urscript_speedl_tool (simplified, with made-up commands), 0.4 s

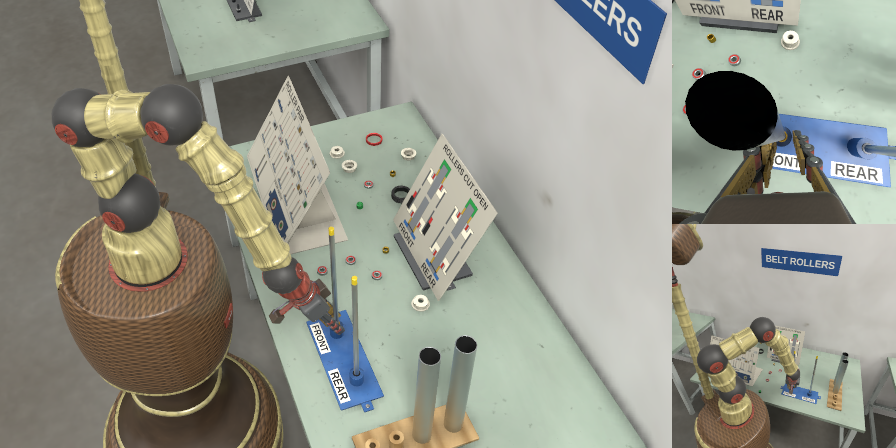R -53 1479 1061, 35 91 20, 49 0 -87, 28. Base. Camera 1539, -2 73 68, 100 3 0

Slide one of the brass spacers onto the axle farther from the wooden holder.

speedl(in_tool([-0.005, -0.001, -0.014, 0.00, 0.00, 0.00]), a=5)
rq_move(201)
set_base([0.000, 0.000, 0.000])
